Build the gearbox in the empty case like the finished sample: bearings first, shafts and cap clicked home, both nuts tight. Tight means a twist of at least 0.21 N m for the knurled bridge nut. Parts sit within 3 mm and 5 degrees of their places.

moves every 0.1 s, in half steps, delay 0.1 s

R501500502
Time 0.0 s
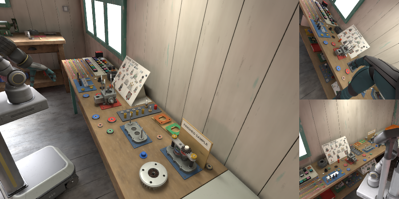C530 R377598443500600500564500577081t513490603i518589604m503590605e297559463

R501498502
Re503510501
Re504520500
R503498503e507532502
Re509538501
Re509542501
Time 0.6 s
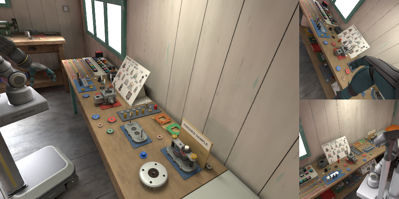C530 R377598444500600500564500577081t513490603i518589604m503590605e298563463

R501500502e509542501
Re508538499
Re508532499
R503502501
R503502501
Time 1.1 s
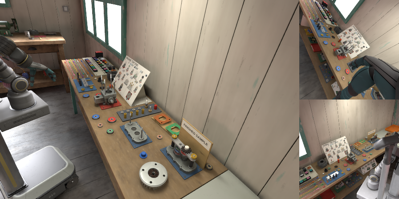C530 R377598444500600500564500577081t513490603i518589604m503590605e299570463

hold
R501500502
hold
hold
hold
hold
hold
Ri501500500m501500500
Ri502500500m502500500
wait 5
R507508519500504500500t500504501i500492501m500495500
R514518537500508500500t500510501i500487501m500489500
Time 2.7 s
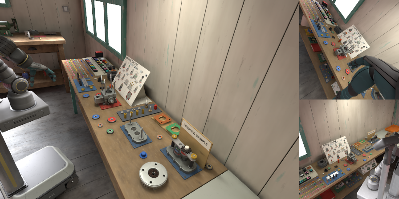C530 R377598444500600500564500577081t513490603i520589604m505589605e300571464

R523536566500512500500t500511501i500487500m500488500
R532548586500516500500t500513500i500489500m500488500
R539558599500520500500t500511500i500495500m500488500
R542564602500522500500t500505500i500495500m500495500
R548566600500522500500t500505500i500496500m500495500
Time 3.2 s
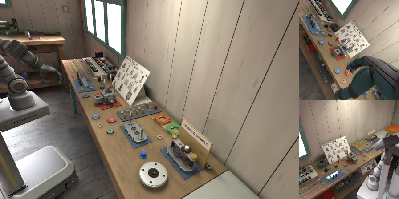C530 R382606457500600500570500571055t513505605i520572605m505573605e297568472

R553570596500520500500t500506500
R563574588500520500500t500501500
R571578576500520500500t500504500i500497500m500497500
R582580559500522500500t499500500i501500500m500499500
R588582540500520500500t499500500i500501500
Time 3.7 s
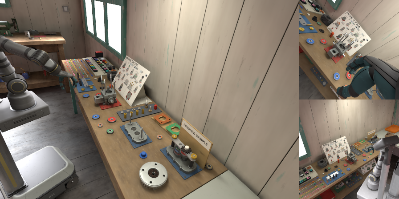C530 R394621476499600500581501559045t513510605i520568605m505568605e300566478

R595578516499514498500t500499500i500501500m500501500e630510620
R601576496
R604576476
R602578464
R598576453
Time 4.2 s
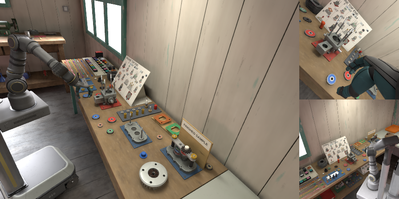C530 R416640478499600500586501551045t512511605i520568605m505568605e333572500

R593574446
R585574441
R574572440
R555564452
R535552468
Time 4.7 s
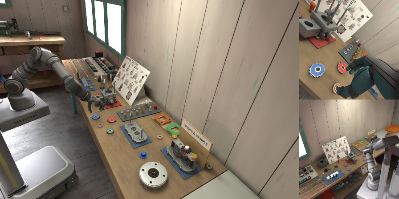C530 R432655467499600500586501551045t513511605i520568605m505568605e352585496

R518530485
R507514495
hold
hold
R501498502
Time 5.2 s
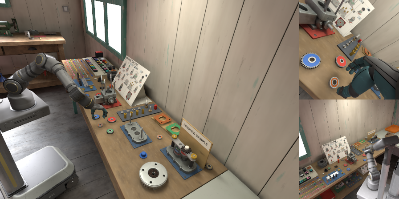C530 R437662463500600500586500551045t513511605i520568605m505568605e357591493

hold
hold
R501498502
R501496502
hold
R501498502
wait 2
R501518502
R500536504
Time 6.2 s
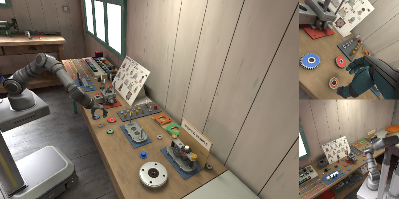C530 R437662463500600500586500551045t513511605i520568605m505568605e357591493

R500560504
R501568504e520528501
R501564502
R500550500
R500530500
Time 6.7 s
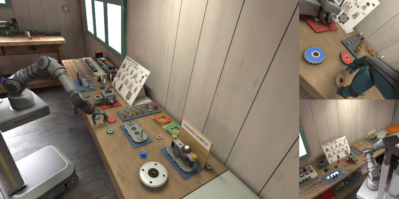C530 R437673464500600500586500551045t513511605i520568605m505568605e360595493

hold
hold
hold
Rt500503500i500497500m500497500
Rt500505500i500495500m500495500
Ri500495500m500495500
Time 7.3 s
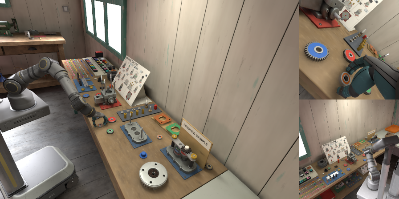C530 R437677464500600500586500551040t513513605i520566605m505566605e361597492

Rt500505500i500495500m500495500
Rt500505500i500495500m500495500
Ri500495500m500495500
Rt500505500i500495500m500495500
Rt500502500i500495500m500495500
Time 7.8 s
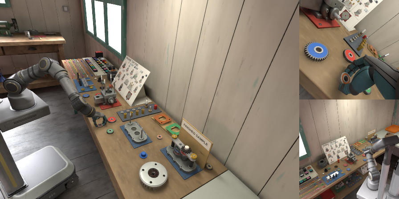C530 R437677464500600500586500551028t513518605i520559606m505559606e361597492

Rt500503499i500499499m500499499
Rt501509498i500497499m500497498
Rt501515497i499495499m500495498
Rt501514497i499494499m500494498
R499498503t501514497i499492498m500493498
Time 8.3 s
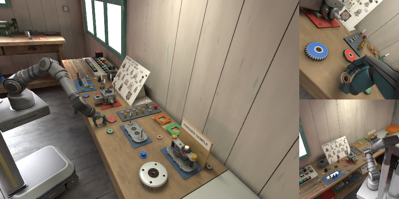C530 R437677464500600500586500551026t513520605i520558606m505558605e361597492

R499486503
R500470504500498500500
R496442517500494500500
R488420532500488500500t501512497i499494498m500494498
R482404554500484500500t501510498i499495499m500495499
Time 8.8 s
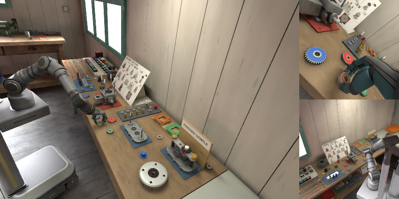C530 R437671465500600500585500553025t513520605i520558605m505558605e360595493

R477400569500484500500
R474402580500482500500t501512497i499494499
R471406583500482500500t501513497i499493499m500494498e445450536
R470408586500482500500t501514496i499492498m500493497e446456533
R471410588500482500500
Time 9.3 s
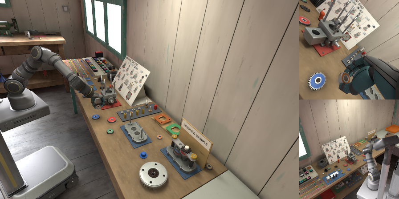C530 R432650480501600500577500563026t513520605i520558606m506558606e350583499

R471410588500482500500
R471410588501480502500m499494498
R472412585501482502500
R474416580501482502500
R478430568500488500500
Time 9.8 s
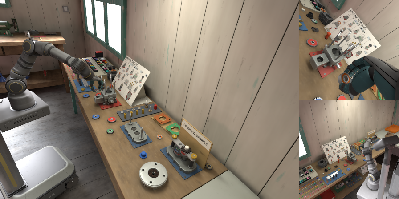C530 R426631499500600500568500573025t513519604i520557605m505557605e338575504

R485448551
R492470529
R496486512
hold
hold
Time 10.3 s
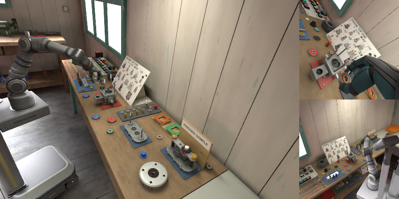C530 R423622507500600500565500576025t513520604i520557605m505557605e332572504

hold
hold
hold
R500502500
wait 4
B504494495
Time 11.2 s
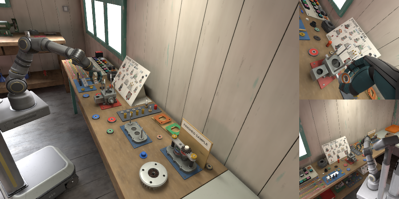C530 R423623507500600500565500576025t513520604i520557605m505557605e332572504

B511485486
R506502500 B519473476
B526463467
Rt500510498i499495499m500496499 B531454460
B535449454
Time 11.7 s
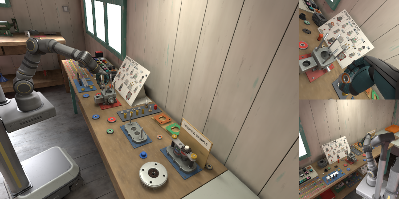C530 R442623494501600500572500570025t513519604i520558605m505557605e352572499

B537446451
B537445451
B535447454
B532453458
B527461464
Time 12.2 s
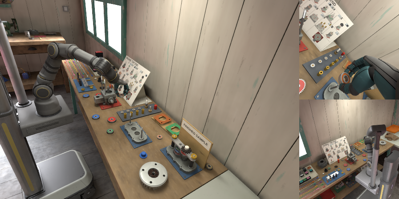C530 R475623464500600500582500557026t512519604i520558605m505558605e386572485

B521470473
B513481483
hold
hold
hold
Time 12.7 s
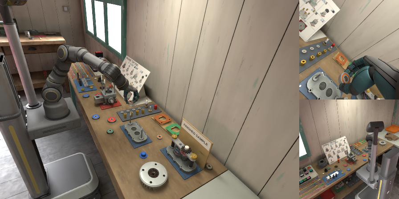C530 R484623454500600500585500552026t512519604i520558605m505558605e397572479

hold
hold
hold
R501502502
R505522502
R511546502
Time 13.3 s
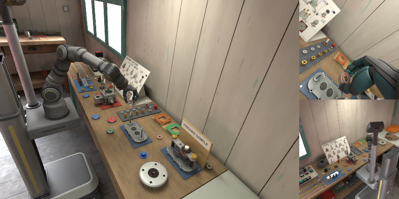C530 R484623454500600500585500552026t512519604i520558605m505558605e397572479

R518580504
R524606506
R526628507
R524634506t501511498i499493499
R518636504t501513497i499493498m500494498
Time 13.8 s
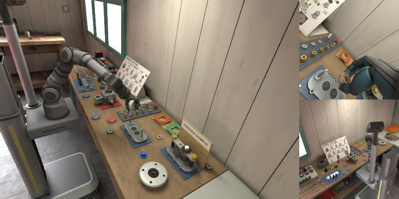C530 R488640455500600500585500552026t512519604i520558605m505558605e403575480

R514628503t501514497i499492498e550542503
R507608502
R505580502500500500500
R500546500
R500522500t501510498i500495499m500496499
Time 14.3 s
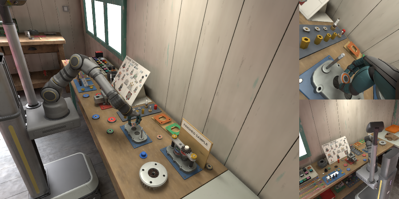C530 R491665455500600500585500552025t512519604i520557605m505557605e412584479

hold
hold
hold
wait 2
R501496502
hold
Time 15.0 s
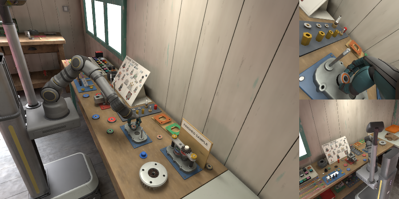C530 R490668455500600500585500552026t512519604i520558606m505558605e413585479

hold
hold
R500500500
R500504500502500499500
R502508499503500497500
R502512499
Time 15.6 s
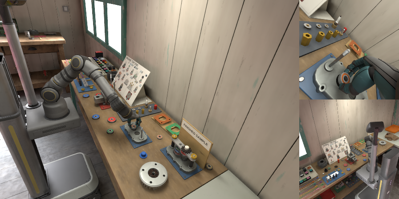C530 R491669456501600501585499552026t512519604i520558606m505558605e414585479

R502512499
R500510500
R500506500
hold
hold
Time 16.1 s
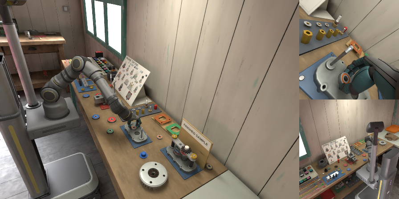C530 R491670456502600501585498552026t512519604i520558606m505558605e414585478

hold
Rt501506499i499497499m500497499
Rt500501500i500499500m500499500
Rt500499500i500501500m500501500
Rt500499500i500502500m500502500
Rt500498500i500502500m500503500
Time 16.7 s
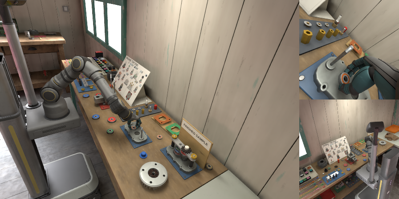C530 R491671456502600501585498552029t513518605i520559606m505559606e414585478

Rt500497500i500503500m500503500
Rt500493500i500508500m500508500
Ri500508500
hold
hold
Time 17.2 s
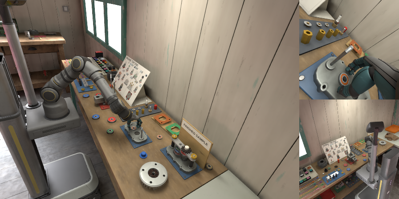C530 R491670456502600501585498552043t512512605i520567606m505567606e414585478

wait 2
R500498500
R500494500
R500490500
R500484500
R506478500500504500500
R518466497500512500500
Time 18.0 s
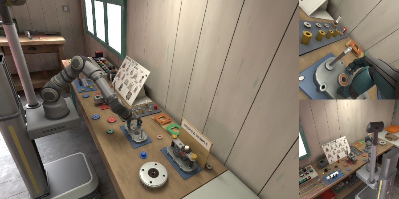C530 R491669455502600501585498552045t512511605i520568606m505568606e414585478

R536462493500522500500
R559462486500532500500
R580470481501538502500
R597478479499544503500
R606484475498546501500
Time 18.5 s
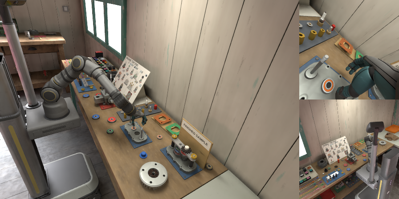C530 R501662453501600501594499535045t512511605i520568606m505568606e417589480

R611492476498548501500
R610500474500548500500
R608514475500548500500
R592530478499542498500
R565544486497530499500
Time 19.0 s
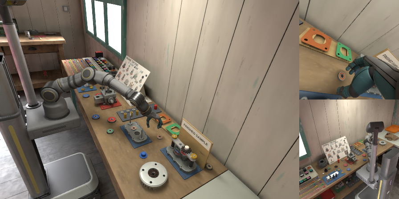C530 R524661447499600501600501500045t512511605i520568606m505568606e428609475

R537544495499518498500
R516528498
hold
R502502499
hold
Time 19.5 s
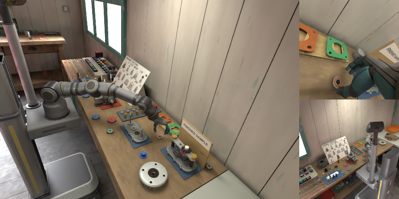C530 R531668446500600500599500489045t512511605i520568606m505568606e431617471

hold
R498518501
R498538501
R498550501
R497546499
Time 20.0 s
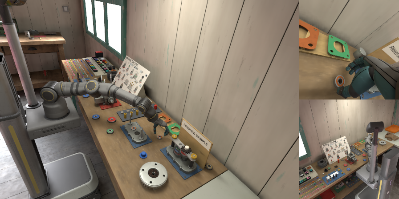C530 R531671446500600500599500489045t512511605i520568606m505568606e431618472

R497530499
hold
R500504500
hold
hold
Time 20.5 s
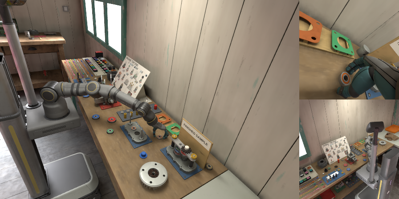C530 R530677446500600500599500489045t512511605i520568606m505568606e431620472

Rt500504500i500497500m500497500
Rt500507500i500495500m500494500
hold
Rt500505500i500494500m500494500
Rt500504500i500494500m500494500
Rt500504500i500494500m500494500
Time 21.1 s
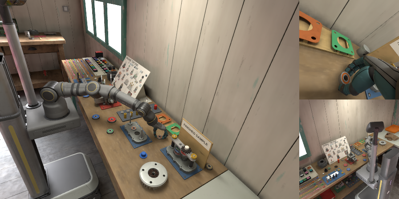C530 R530677446500600500599500489031t513517605i520562606m505561606e431620472

Rt500504500i500494500m500494500
Rt500501499i500498499m500498499
Rt501507498i499497499m500497498
Rt501513497i499495498m500495497
R501496502t501516497i499494499m500494498
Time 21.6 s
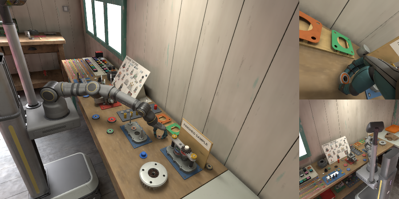C530 R530677446500600500599500489026t513519604i520558605m505557605e431620472

R501484502t501514497
R498470501500498500500i499493499m500494498
R487450499498486501500i499492498
R472436500498474501500e489444511
R451436499500464500500e480424520
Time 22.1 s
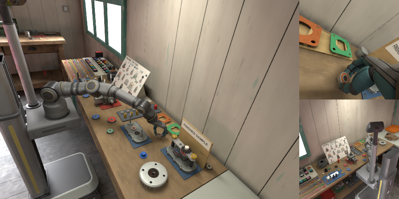C530 R529671445500600500600500493025t513520604i520558606m505557605e431618472

R432446502500460500500
R419462500500458500500
R413474502501456502500
R409486502501456502500
R409494502501456502500
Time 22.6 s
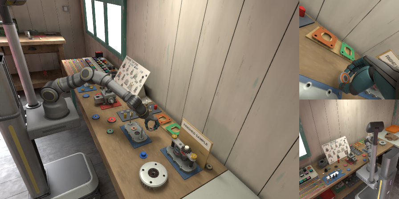C530 R513662446500600500596500526025t513520604i520558605m505557605e423597476

R411508501501458502500
R418522499501460502500
R440534499501470502500
R463540499501480502500
R485528499498490501500
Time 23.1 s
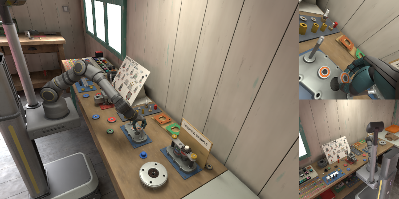C530 R498665446500600500587500549025t513520604i520558605m505557605e418590474

R494516500
hold
R500500500501500502500
hold
hold
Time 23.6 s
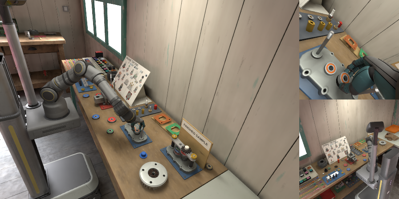C530 R496668446499600500585501552025t513520604i520558605m505557605e419590473

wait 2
R502504499504500499500
R504508499506500500500
R503512497
R501512497
R500510500
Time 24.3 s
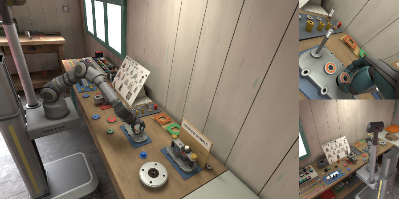C530 R497669446500600502586499552025t513520604i520558605m505557605e419592472

hold
hold
hold
Rt500511497i499494498m500495498
Rt500505499i500497499m500498499
Rt500499500i500501500m500501500
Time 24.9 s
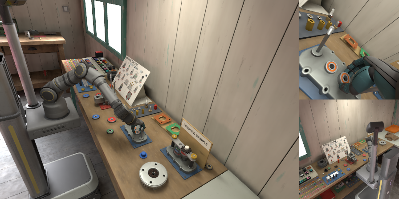C530 R497671446499600503585499552025t513520604i520558605m505557605e420592472

hold
Rt500499500i500502500m500502500
Rt500498500i500502500m500502500
Rt500496500i500505500m500505500
Rt500494500i500507500m500507500
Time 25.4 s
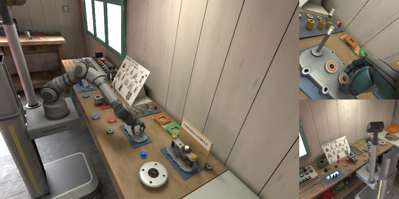C530 R497671446499600503585499552031t513517604i520560605m505560605e420592472

hold
hold
Rt500499500
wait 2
R500496500
R500492500
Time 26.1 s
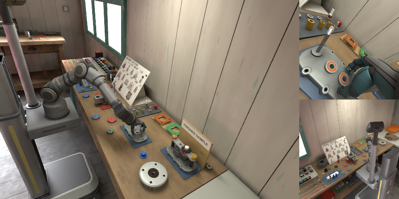C530 R497670446499600503586499552042t512512604i521567605m505566605e420592472

R500486500
R501482502
R504468505
R507454508500498500500
R512434515e490486512
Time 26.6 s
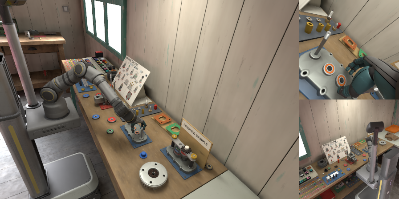C530 R497665446500600503585499552042t512512604i521567605m505566605e418590472

R515418518e488484513
R517400523500498500500e486482514
R519386527500496500500e485482510
R518370536
R515358546500496500500
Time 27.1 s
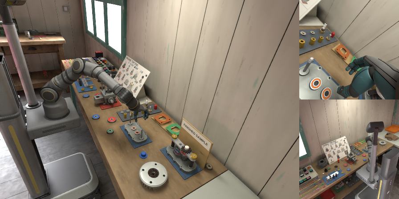C530 R501644451499600503584499554042t512512604i521567605m505566605e416587475

R506348557500496500500
R495348568500496500500
R477364588500496500500
R458386605500496500500
R438424626500494500500e418444554
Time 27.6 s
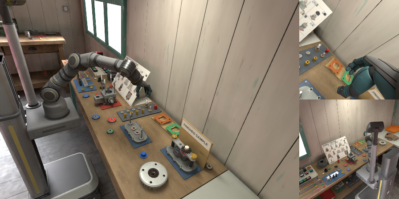C530 R500616465500600502583499556042t512512604i521567605m505566605e411582477

R426460639
R415490645500494500500
R412504646
R406508644500494500500
R405508645
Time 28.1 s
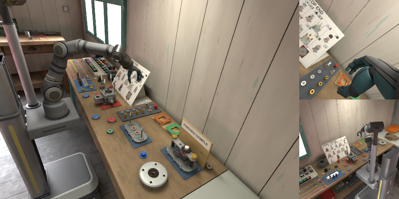C530 R484609494500600502581499558042t512512604i521567605m505566605e390570486

R402508643500494500500
R402506639500494500500
R427504602
R460500558
hold
